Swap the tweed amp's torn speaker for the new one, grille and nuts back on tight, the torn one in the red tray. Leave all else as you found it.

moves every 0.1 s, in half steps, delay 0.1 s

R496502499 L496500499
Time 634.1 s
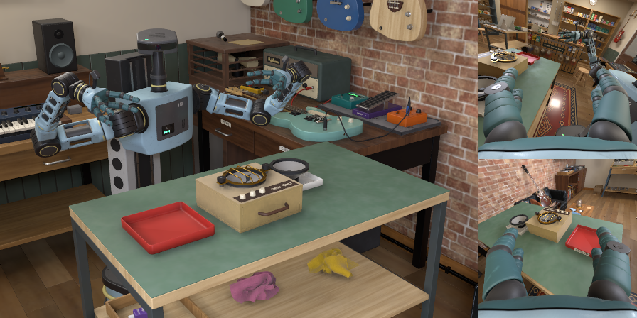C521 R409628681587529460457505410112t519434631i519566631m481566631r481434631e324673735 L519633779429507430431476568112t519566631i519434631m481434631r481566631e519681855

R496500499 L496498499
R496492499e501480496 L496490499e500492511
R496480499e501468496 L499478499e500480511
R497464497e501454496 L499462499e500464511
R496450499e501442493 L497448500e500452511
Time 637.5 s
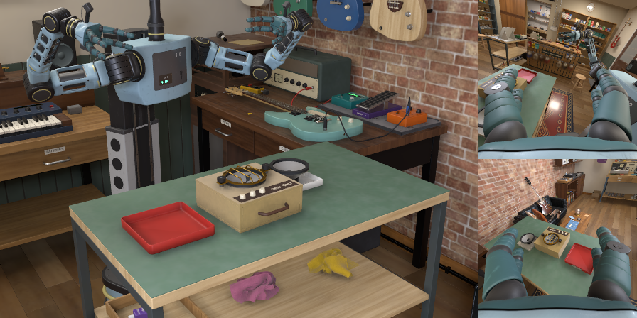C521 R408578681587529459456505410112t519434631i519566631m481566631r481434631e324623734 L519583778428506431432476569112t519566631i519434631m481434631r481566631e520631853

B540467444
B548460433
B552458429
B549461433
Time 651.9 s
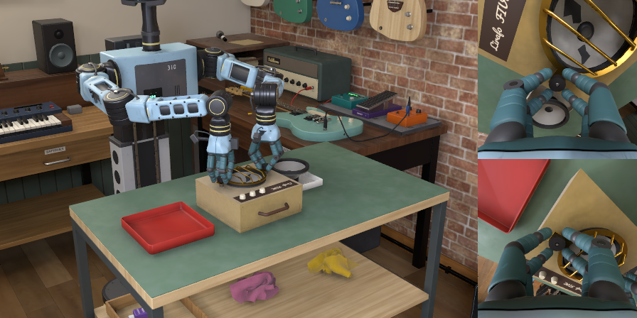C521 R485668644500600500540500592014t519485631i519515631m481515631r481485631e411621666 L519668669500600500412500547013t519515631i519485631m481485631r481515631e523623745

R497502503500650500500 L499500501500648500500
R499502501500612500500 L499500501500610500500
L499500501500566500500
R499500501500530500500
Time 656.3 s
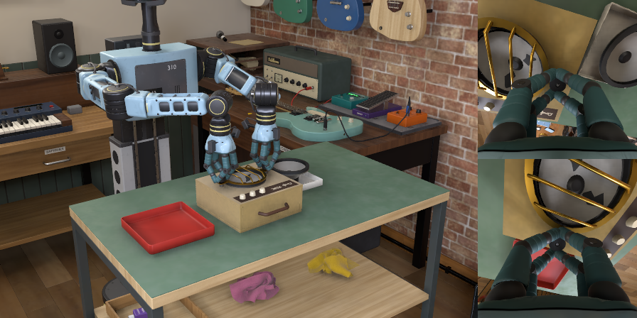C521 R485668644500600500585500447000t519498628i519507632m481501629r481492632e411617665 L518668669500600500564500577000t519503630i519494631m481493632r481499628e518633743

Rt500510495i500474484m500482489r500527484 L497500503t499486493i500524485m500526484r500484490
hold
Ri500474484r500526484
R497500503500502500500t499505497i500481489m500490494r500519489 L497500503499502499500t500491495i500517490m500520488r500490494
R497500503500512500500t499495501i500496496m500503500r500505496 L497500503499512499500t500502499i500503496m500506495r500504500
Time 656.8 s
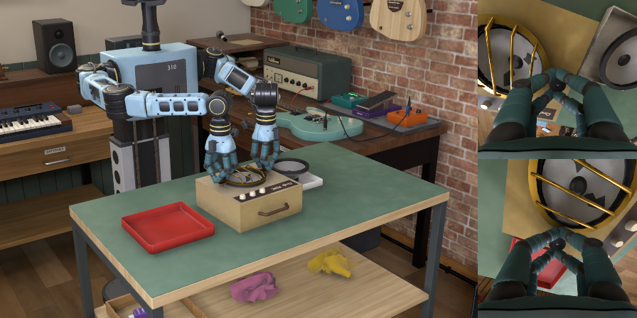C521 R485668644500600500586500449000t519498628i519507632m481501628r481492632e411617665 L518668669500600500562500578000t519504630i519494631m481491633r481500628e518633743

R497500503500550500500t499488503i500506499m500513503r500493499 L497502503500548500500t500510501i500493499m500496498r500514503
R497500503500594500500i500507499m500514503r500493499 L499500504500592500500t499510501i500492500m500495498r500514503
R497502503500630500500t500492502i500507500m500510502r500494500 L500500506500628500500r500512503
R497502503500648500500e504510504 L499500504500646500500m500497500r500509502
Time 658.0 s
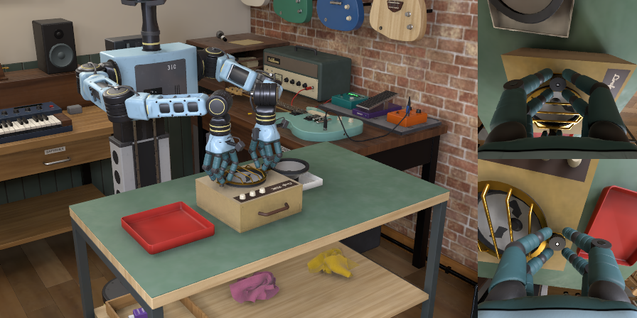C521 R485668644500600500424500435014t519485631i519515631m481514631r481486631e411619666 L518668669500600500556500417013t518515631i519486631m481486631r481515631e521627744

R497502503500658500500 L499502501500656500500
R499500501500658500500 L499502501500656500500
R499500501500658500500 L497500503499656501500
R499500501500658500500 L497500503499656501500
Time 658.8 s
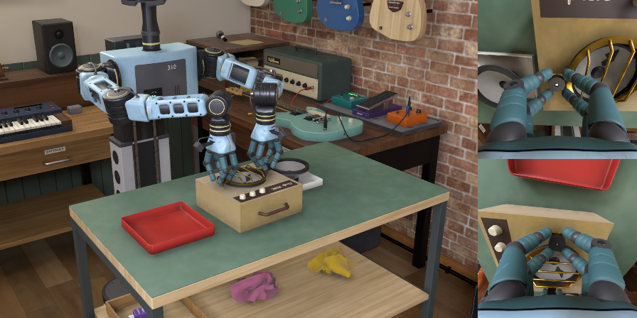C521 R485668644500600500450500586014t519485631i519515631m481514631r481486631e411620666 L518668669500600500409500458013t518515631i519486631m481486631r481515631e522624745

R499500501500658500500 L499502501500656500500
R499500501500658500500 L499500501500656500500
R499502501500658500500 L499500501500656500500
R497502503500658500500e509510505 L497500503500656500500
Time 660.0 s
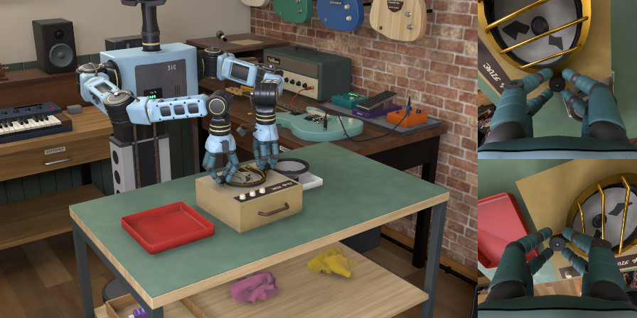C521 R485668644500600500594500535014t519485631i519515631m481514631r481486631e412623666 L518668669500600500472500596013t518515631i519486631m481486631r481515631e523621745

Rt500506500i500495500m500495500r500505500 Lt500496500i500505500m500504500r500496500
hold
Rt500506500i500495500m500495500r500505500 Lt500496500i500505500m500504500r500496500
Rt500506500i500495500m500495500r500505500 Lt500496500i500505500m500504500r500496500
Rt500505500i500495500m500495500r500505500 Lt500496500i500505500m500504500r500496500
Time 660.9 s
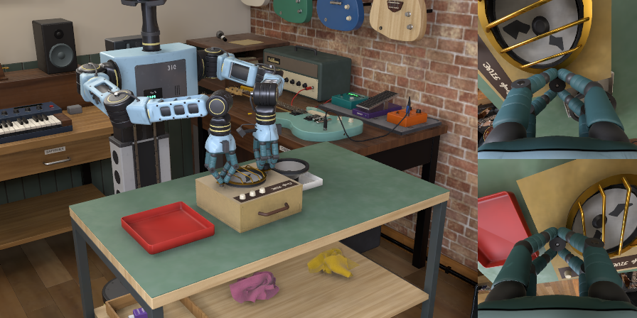C521 R485668644500600500592500540000t519494632i519508632m481508631r481492632e412623666 L518668669500600500467500594000t518507631i519493632m481492632r481508631e523621745

R496500502500352500500t500514493i500481490m500481490r500519490 L497500503500356500500t500490495i500517492m500516492r500486493
R497500503500346500500t500514492i500479488m500480488r500521488 L497500503500348500500t500484492i500525486m500524486r500478487
R497500503500342500500t500514493i500479488m500480488r500522487 L497500503500344500500t500484492i500525485m500524486r500478487
R497500503500342500500i500478487 L497500503500344500500
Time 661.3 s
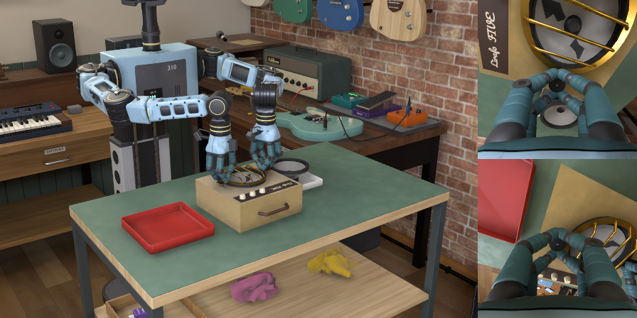C521 R485668644500600500545500589000t519498630i519505630m481503630r481496630e411622666 L518668669500600500415500552000t518506631i519495631m481494631r481505630e523623745

R497500503500340500500 L497500503500344500500
R497500503500340500500t499513492 L497500503500344500500
R497500503500342500500 L497500503500342500500
R497500503500342500500r500523486 L497500503500342500500
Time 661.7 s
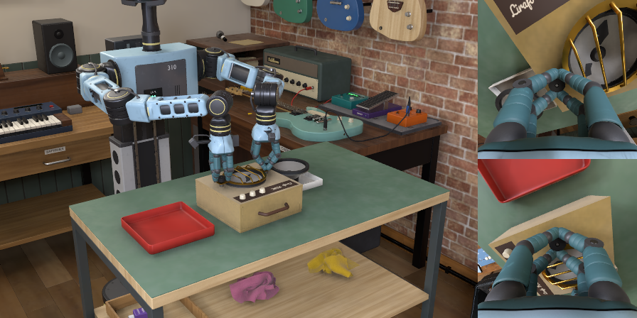C521 R485668644500600500455500589000t519499630i519506630m481503630r481495631e411620666 L518668669499600500407499464000t518506631i519495631m481494631r481504630e522624745

R497500503500342500500 L497500503500342500500e491514495
R497500503500342500500t500513493 L497500503500344500500
R497500503500340500500 L497500503501344499500
R496500502500340500500 L497500503501344499500
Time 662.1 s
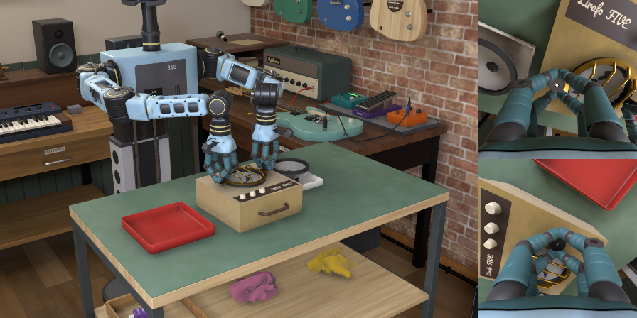C521 R485668644500600500407500537000t519499629i519506631m481502629r481495631e411619666 L518668669499600500454499411000t518506631i519495631m481494631r481505630e522626745

R496500502500340500500 L497500503501344499500
R496500502500342500500 L497500503500344500500
R497500503501342499500 L497500503500342500500
R497500503501342499500 L497500503500342500500
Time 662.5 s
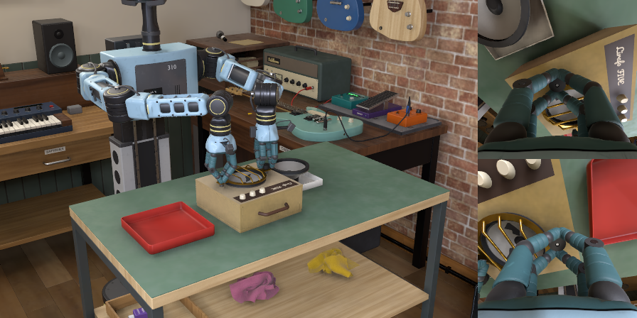C521 R485668644500600500415500447000t519499629i519507631m481502629r481493632e411618666 L518668669500600500542500409000t518506631i519496631m481494631r481505630e521628745

R497500503500342500500 L497500503500342500500
R497500503500342500500 L497500503500344500500
R497500503500342500500 L497500503500344500500e488512492
R496500502500340500500i500474485 L497500503500344500500
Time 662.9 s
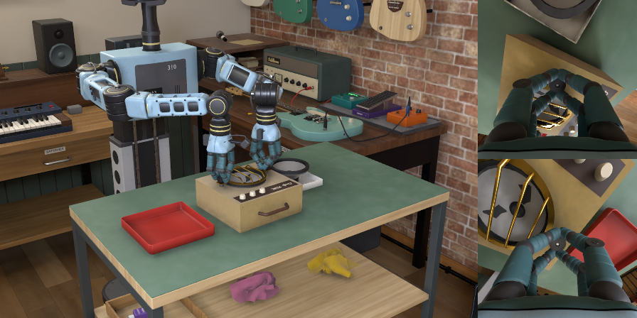C521 R485668644500600500481500402000t519499629i519509632m481502629r481493632e411617665 L519668669500600500595500469000t518506631i519496631m481494631r481505630e520629744

R496500502500340500500 L497500503500344500500
R497500500500340500500 L497500503500344500500
R499500501500350500500 L497500503500350500500
R499500501500388500500 L497500503500388500500
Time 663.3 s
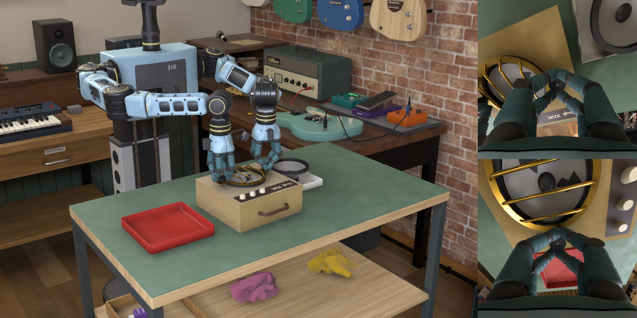C521 R485668644500600500552500414000t519499629i519509632m481502629r481493632e411617665 L519668669500600500592500539000t518506631i519496631m481494631r481505630e519631744

R497500503500432500500 L497500503500432500500
hold
Rt500508496i500481490m500487493r500519490
hold
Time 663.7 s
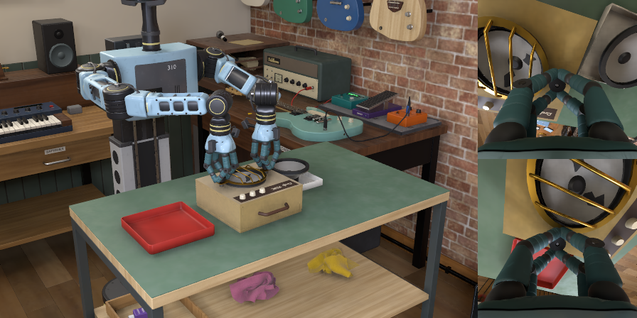C521 R485668644500600500585500448000t519499629i519509632m481502629r481493632e411617665 L518668669500600500564500577000t518506631i519496631m481494631r481505630e518633744

Lt500489495i500518491m500517491r500486493
Lt500492496i500512494m500513494r500489495
R497502503500502500500t499503498i500486493m500492496r500513493 L497500503500502500500t500497499i500503498m500504498r500497499
R497502503500512500500t499494500i500497497m500503499r500502497 L497500503500512500500t500506500i500493500m500494500r500507501
R497502503500550500500t500488501i500505499m500511501r500494499 L497500503500550500500t500508500i500491500m500491500r500509501
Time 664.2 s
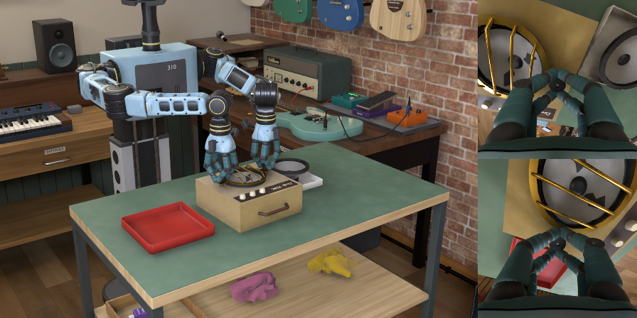C521 R485668644500600500586500449000t519498630i519509632m481503630r481492632e411617665 L518668669500600500563500578000t518507631i519494631m481493631r481506631e518632744

R499500501500594500500t500489502i500506500m500511502r500493500 L497500503500592500500i500492500m500493500
R499500501500630500500t500492501i500506500r500494500 L499500501500628500500r500507500
R499500501500648500500 L499502501500646500500r500503500e503484497
R497502503500654500500t500499500m500502500e502510504 L500502503500652500500
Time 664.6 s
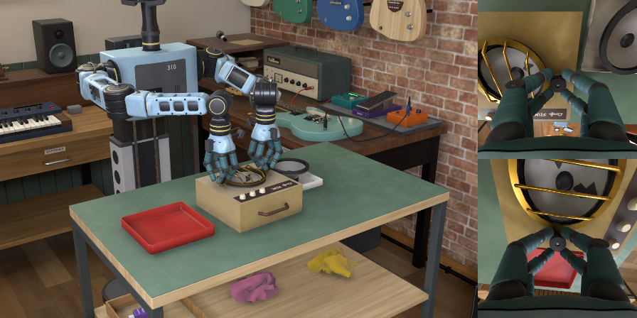C521 R485668644500600500562500422011t519486631i519513631m481513631r481487631e411617666 L518668669500600500586500551011t518514631i519486631m481486631r481514631e519631744

R497502503499656499500 L499502501500656500500
R497502503499658499500 L499500501499656499500
R497502503499658499500 L497500503500656500500
R497500500500658500500 L497500503500656500500
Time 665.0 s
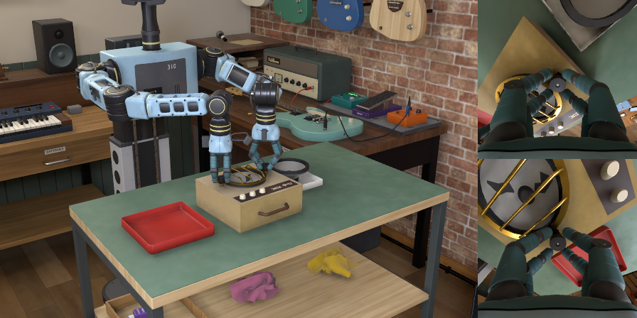C521 R485668644500600500476500403013t519485631i519515631m481515631r481485631e411618666 L518668669500600500593500463013t518514631i519485631m481486631r481515631e520628744

R499500501500658500500 L497500503500656500500e501490499
R499502501500658500500 L499500501500656500500
R497502503500658500500 L500502503500656500500
R497502503500658500500 L500502503500656500500
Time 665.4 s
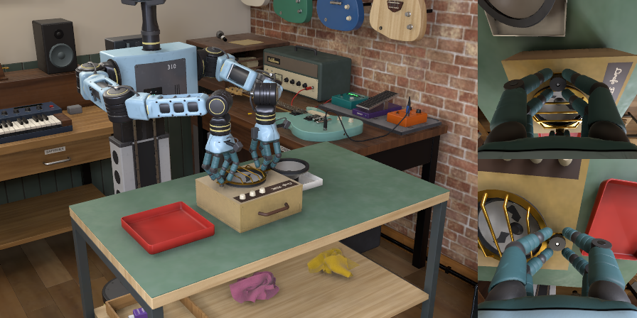C521 R485668644500600500418500443013t519485631i519515631m481515631r481485631e411619666 L518668669500600500546500411013t518514631i519485631m481485631r481515631e521627744

R497500503500658500500 L497502503500656500500
R497500503500658500500 L499500501499656501500
R497500503500658500500 L497500503499656501500
R497502503500658500500 L499500501499656501500
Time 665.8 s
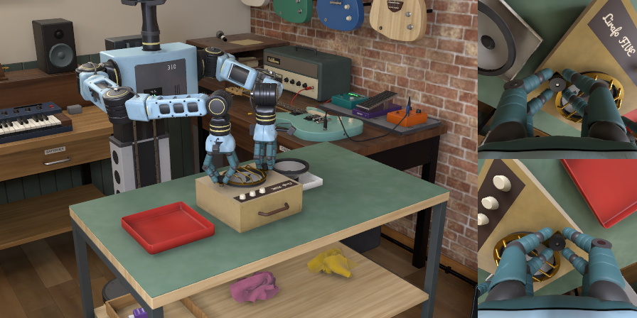C521 R485668644500600500402500522013t519485631i519515631m481515631r481485631e411620666 L518668669500600500467500405013t518514631i519485631m481485631r481515631e521625745

R499502501500658500500 L499500501499656499500
R499500501500658500500 L499500501499656499500
R499500501500658500500 L500502503499656499500
R497500503500658500500 L499500504500656500500
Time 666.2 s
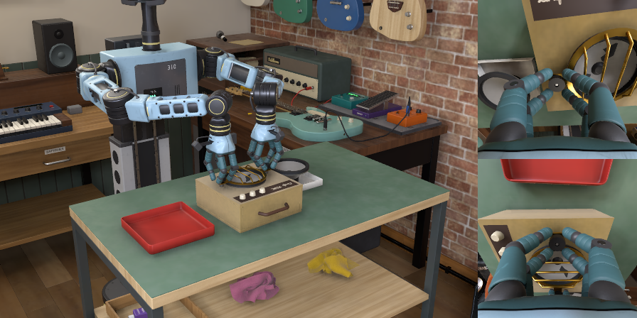C521 R485668644500600500459500591013t519485631i519515631m481515631r481485631e411620666 L518668669500600500405500469013t518514631i519485631m481485631r481515631e522623745

R497502503500658500500 L500500503500656500500
R497502503500658500500 L497500503500658500500
R497502503500658500500 L499502501500658500500
R497500503500658500500 L499502501500656500500e497496497
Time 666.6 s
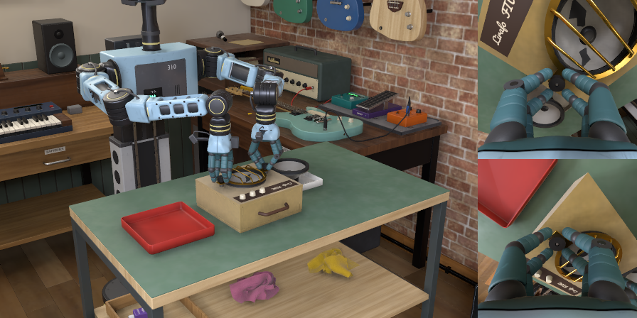C521 R485668644500600500530500595013t519485631i519515631m481515631r481485631e411621666 L518668669500600500408500539013t518514631i519485631m481485631r481515631e523622745

R497500503500650500500 L499500501500648500500
R499500501500612500500 L497500503500610500500
L497500503500566500500
R499502501500530500500 L497502503500530500500
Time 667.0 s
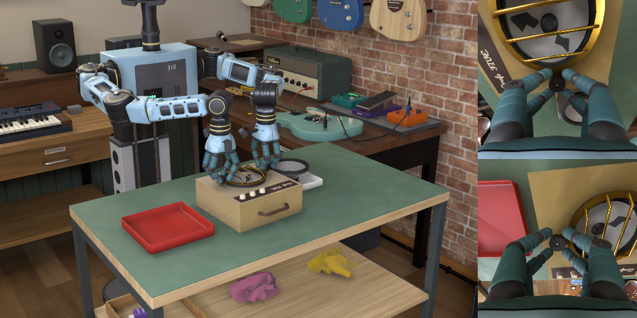C521 R485668644500600500588500547013t519485631i519515631m481515631r481485631e412622666 L518668669500600500461500592013t518514631i519485631m481485631r481515631e523621745

R496502502
hold
hold
L499500501
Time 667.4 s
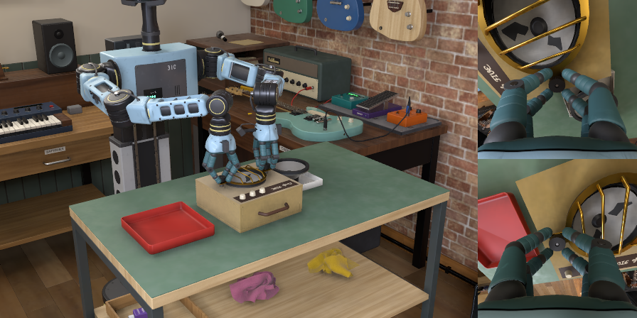C521 R485668644500600500594500535013t519485631i519515631m481515631r481485631e412622666 L518668669500600500473500596013t518514631i519485631m481485631r481515631e523621746

Rt500505500i500496500m500495500r500505500 Lt500495500i500506500m500506500r500495500
hold
Rt500505500i500496500m500495500r500505500 Lt500495500i500506500m500506500r500495500
Rt500505500i500496500m500495500r500505500 Lt500495500i500506500m500506500r500494500
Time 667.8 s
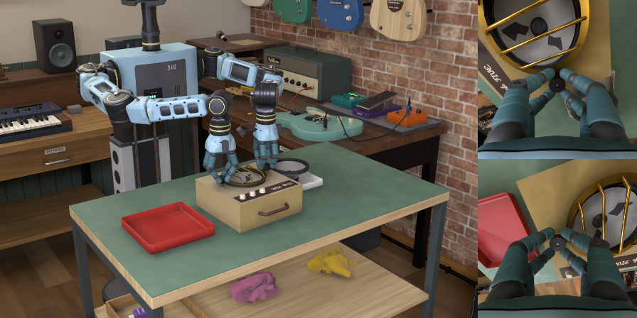C521 R485668644500600500594500535006t519490631i519512631m481511631r481489631e412622666 L518668669500600500473500596004t518510631i519490631m481490631r481511631e523621745

Rt500505500i500496500m500495500r500505500 Lt500495500i500506500m500506500r500495500
Rt500504500i500496500m500495500r500505500 Lt500497500i500502499m500502499r500499499
R499500501500492500500t500503500i500496500m500501500 L497502503500492500500t500496498i500507496m500508496r500493496
R499500501500454500500t500501499i500499499m500498499r500502499 L497502503500454500500t500492495i500513492m500515492r500486493
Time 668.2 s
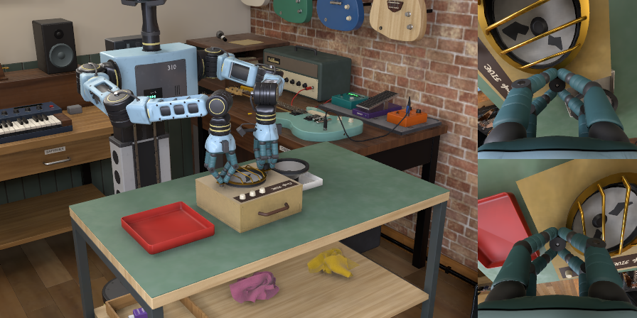C521 R485668644500600500594500535000t519494631i519509631m481508632r481493632e412622666 L518668669500600500473500596000t518507632i519493632m481492632r481509631e523621745

R497500503500408500500t500507497i500490496m500488495r500511495 L497500503500410500500t500488494i500519491m500520490r500481491
R497500503500372500500t500512494i500483491m500481491r500518491 L497500503500372500500t500488494i500519490m500520489r500482491
R497500503500352500500t500513493i500481490m500480489r500520489 L499500501500354500500t500488494i500519490m500520489r500482490
R497500503500346500500t500514493i500479489m500479488r500521488 L499500501500346500500t500486493i500521488m500522488r500480489
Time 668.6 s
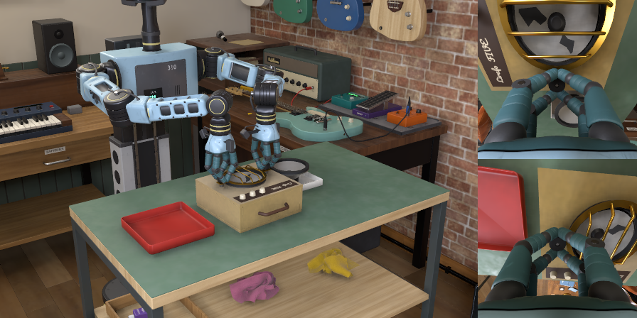C521 R485668644500600500569500572000t519497630i519506630m481504630r481496630e411622666 L518668669500600500434500576000t518506630i519495630m481495631r481505630e523622745

R497500503500342500500t500513493i500479488m500479488r500522487 L497500503500344500500t500485492i500522486m500523486r500478487
R497500503500342500500 L497500503500344500500
R497500503500340500500m500479487 L497500503500344500500i500522487e493510493
R497500503500342500500r500522486 L497500503500344500500
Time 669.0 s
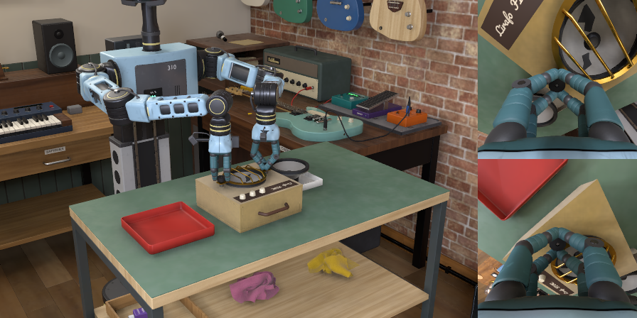C521 R485668644500600500495500600000t519498630i519506630m481503630r481496631e411620666 L518668669500600500400500505000t518506630i519496630m481495631r481505630e523623745

R497500503500342500500 L497500503500342500500
R497500503500342500500r500523486 L497500503500342500500
R497500503500340500500 L497500503500342500500
R497500503500340500500 L497500503500342500500
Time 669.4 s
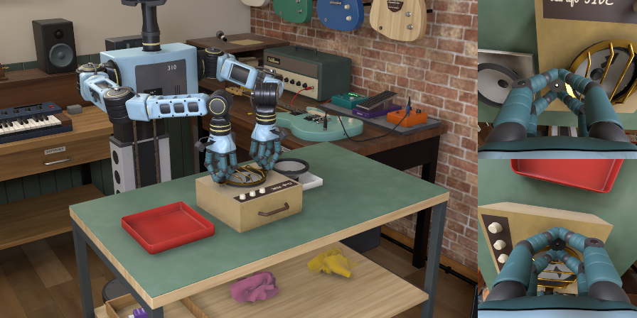C521 R485668644500600500423500564000t519498629i519506631m481503630r481495631e411619666 L518668669500600500429499430000t518506630i519496630m481495631r481505630e522624745

R496500502500340500500 L497500503501344499500
R496500502500342500500 L497500503500344500500
R496500502500342500500 L497500503500344500500e490512493
R497500503500342500500 L497500503500342500500
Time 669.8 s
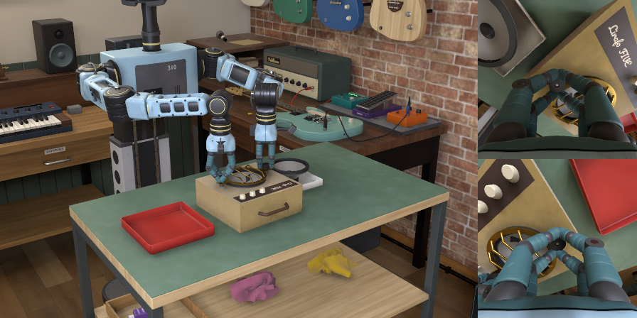C521 R485668644500600500403500476000t519499629i519507631m481503630r481494632e411618666 L519668669500600500512500401000t518506630i519496630m481495631r481505630e522626745

R497502503501342499500t499512493 L496500504500342500500
R497502503501342499500r500525485 L497500503500342500500
R496502502501340499500i500476486 L497500503500342500500
R496502502500340500500 L497500503500344500500
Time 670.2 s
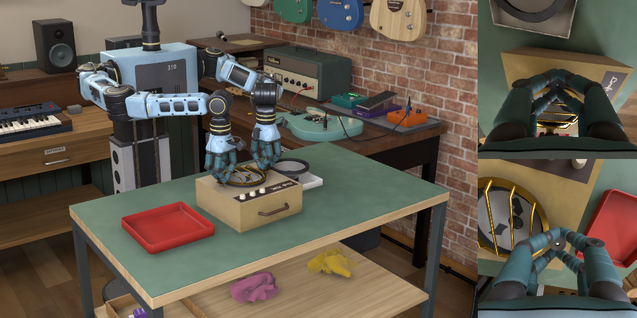C521 R485668644500600500443500418000t519498629i519508631m481503630r481493632e411618666 L519668669500600500575500434000t518506630i519496630m481495631r481505630e521628745

R496502502500340500500 L497500503500344500500
R499502501500342500500 L497500503500344500500m500521487r500480488
R497502503500342500500 L497500503500342500500e486514489
R497500503500342500500 L497500503500342500500
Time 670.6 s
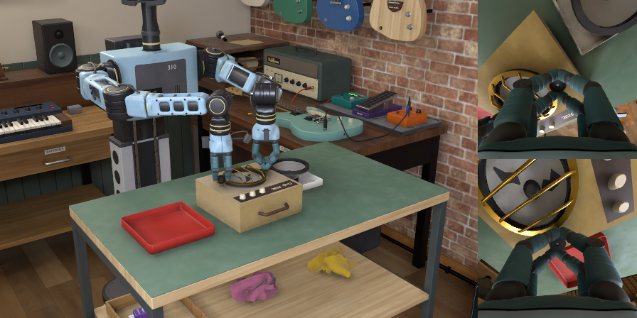C521 R485668644500600500523500403000t519498629i519508631m481503630r481493632e411617665 L518668669500600500600500509000t518504630i519497630m481497630r481503629e520630744

R497500503500348500500 L497500503500350500500
R497500503500386500500 L497500503500388500500
hold
L497498503500470500500
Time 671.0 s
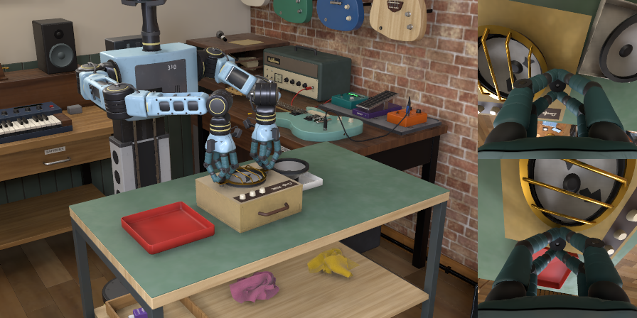C521 R485667644500600500582500443000t519498629i519508631m481503630r481493632e411616665 L518668669500600500568500573000t518504629i519497630m481497630r481503629e518632744

Rt500508496i500482491m500486493r500519490 Lt500489495i500517490m500518490r500484491
L497500503t500491496i500514492m500515492r500487493
hold
Ri500482491r500519490 Lt500492496i500513493r500488494
R497502503500502500500t499503498i500488493m500492495r500513493 L497500503500502500500t500496498i500507496m500509495r500493496
R497502503500512500500t499494500i500498497m500503499r500501497 L497500503500512500500t500504500i500496499m500497499r500504500
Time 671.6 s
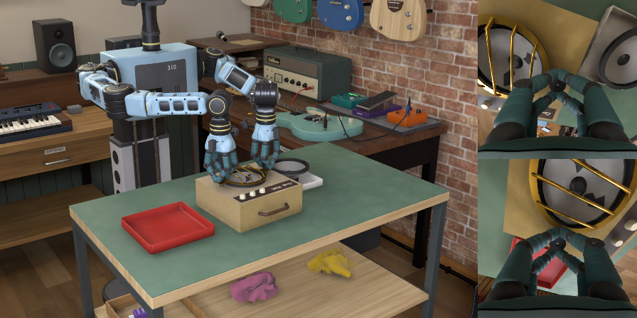C521 R485667644500600500586500449000t519498630i519508632m481503630r481493632e411616665 L518668669500600500562500578000t519504630i519498630m481497630r481503629e518633743

R497502503500550500500t499489501i500506499m500510501r500493499 L497500503500550500500t500510501i500489501m500489501r500511502
R497500503500592500500t500489501m500510501 L497500503500592500500t500511502i500487502m500488502r500512502
R497500503500628500500i500506501m500509501r500494500 L497500503500628500500i500488502m500488502r500512502
R499500501500646500500t500497501m500505501 L500500503499646501500i500495501m500495501r500506501
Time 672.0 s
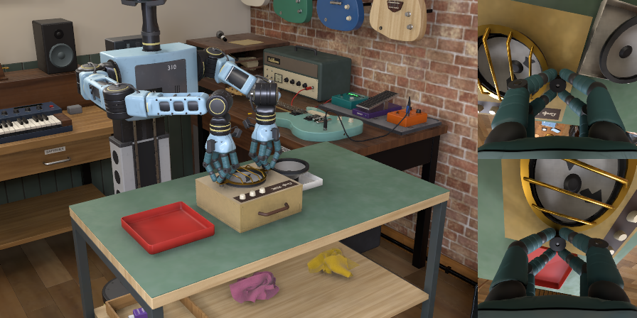C521 R485667644500600500569500428010t518487630i519513630m481512631r481488631e411617665 L518668669500600500581500558010t519514631i519488631m481488631r481512631e519631744

R499502501499654499500e503508503 L500500503500652500500t500501500m500499500r500501500
R499502501499658499500 L500500503500654500500t500499500i500501500
R497502503499658499500 L499500501500656500500
R496502502500658500500 L497502503500656500500
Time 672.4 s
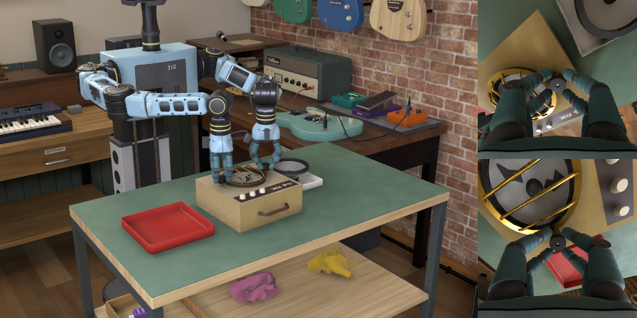C521 R485668644500600500507500400013t518485631i519514631m481515631r481485631e411617666 L518668669500600500600500494015t519515631i519485631m481485631r481516631e520629744

R496500502500658500500 L497502503500656500500
R499500501500658500500 L499500501500656500500
R499500501500658500500 L499500501500656500500e500490500
R499502501500658500500 L500500503500656500500
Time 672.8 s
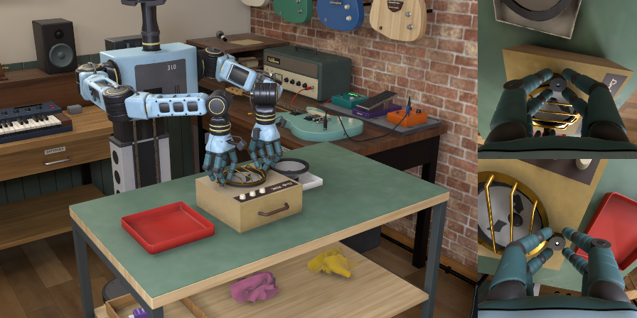C521 R485668644500600500432500427013t518485631i519515631m481515631r481485631e411618666 L518668669500600500564500423013t519514631i519485631m481485631r481515631e521627744

R497502503500658500500 L497500503499656501500
R497502503500658500500 L497500503499656501500
R497500503500658500500 L497502503500656500500
R497500503500658500500 L499502501500656500500
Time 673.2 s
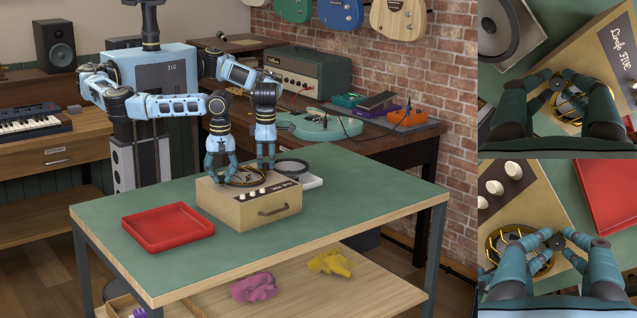C521 R485668644500600500401500511013t518485631i519515631m481515631r481485631e411619666 L518668669500600500478500403013t519514631i519485631m481485631r481515631e522625745

R499500501500658500500 L500500503499656499500
R499502501500658500500 L500500503500656500500
R499502501500658500500 L500500503500656500500
R497502503500658500500 L499502501500656500500
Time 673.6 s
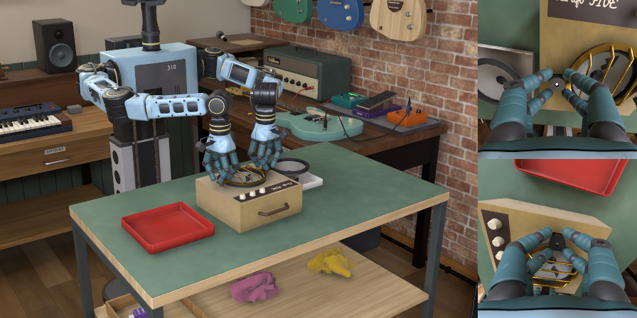C521 R485667644500600500433500574013t518485631i519515631m481515631r481485631e411619666 L518668669500600500419500441013t519514631i519485631m481485631r481515631e522624745

R497500503500658500500e509510505 L499500501500656500500
R497500503500658500500 L497500503500658500500
R497500503500658500500 L497500503500658500500
R497502503500658500500 L497502503500656500500
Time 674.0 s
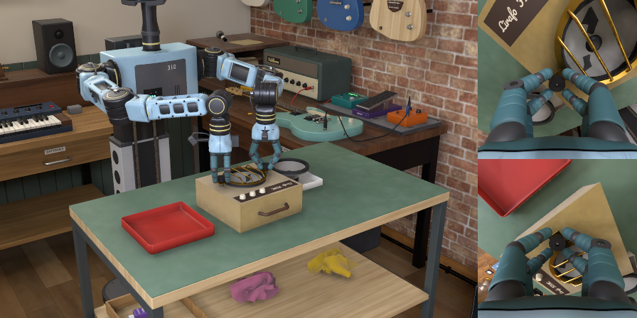C521 R485667644500600500509500600013t518485631i519515631m481515631r481485631e411621666 L518667669500600500402500519013t519514631i519485631m481485631r481515631e522622745

R497502503500658500500 L499502501500656500500e497498497
R499502501500650500500 L499502501500648500500
R499500501500612500500 L499500501500612500500
hold
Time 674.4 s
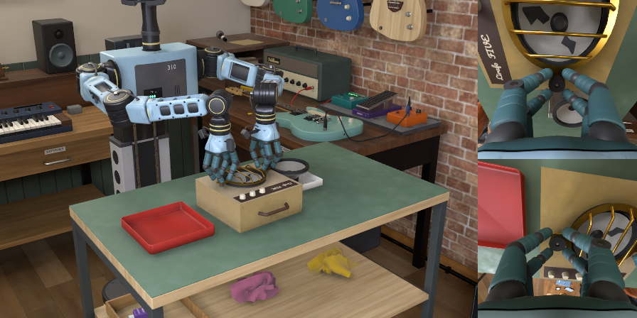C521 R485668644500600500584500554013t518485631i519515631m481515631r481485631e412622666 L518668669500600500454500589013t519514631i519485631m481485631r481515631e523621745

R496502502500530500500
R496502502
hold
hold
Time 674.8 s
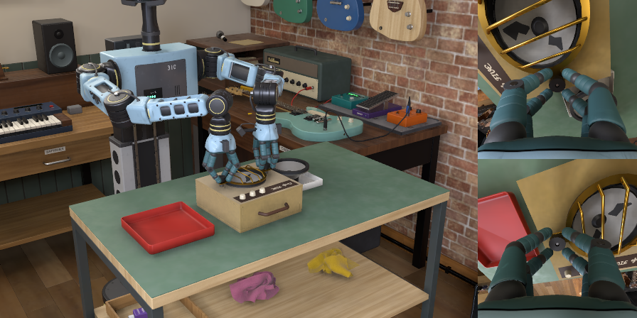C521 R485668644500600500593500536013t518485631i519515631m481515631r481485631e412623666 L518667669500600500472500596013t519514631i519485631m481485631r481515631e523621745

hold
Rt500506500i500495500m500494500r500504500 Lt500494500i500505500m500506500r500495500
hold
Rt500506500i500495500m500494500r500504500 Lt500494500i500505500m500506500r500495500
Rt500506500i500495500m500494500r500504500 Lt500494500i500505500m500506500r500495500
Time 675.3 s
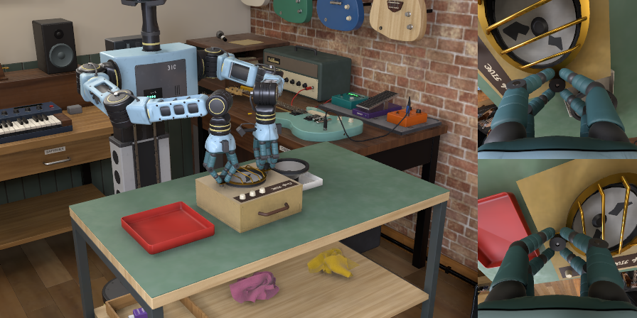C521 R485668644500600500593500536005t518490631i519511631m481511631r481488631e412623666 L518667669500600500472500596004t519509631i519489631m481489631r481512631e523621745

Rt500505500i500495500m500494500r500504500 Li500505500m500506500r500495500
R497500503500492500500t500502500i500495500m500499500r500504500 L499502504500492500500i500505500m500501500r500495500
R497500503500454500500t500500499m500500499r500505500 L497502503500454500500t500496498i500504498m500505497r500496498
R497500503500408500500t500505498i500495498m500493497r500504498 L497502503500410500500t500492496i500510495m500511494r500491495
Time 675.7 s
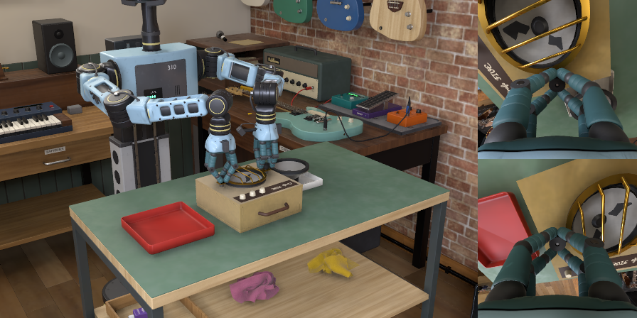C521 R485667644500600500593500537000t519493632i519507632m481508632r481492631e412623666 L518667669500600500471500596000t519506632i519492632m481492632r481508632e523621745

R499502501500372500500t500511495i500487493m500484493r500512494 L499502501500374500500i500511494m500513494r500490495
R497500503500352500500t500516492i500480488m500478488r500518489 L499500501500354500500t500491495i500513493m500514493r500489494
R497500503500346500500t500517491i500476485m500476486r500522487 L497500503500348500500t500490494i500515492m500516492r500487493
R497500503500342500500r500520488 L497500503500344500500t500488494i500517491m500518491r500485492
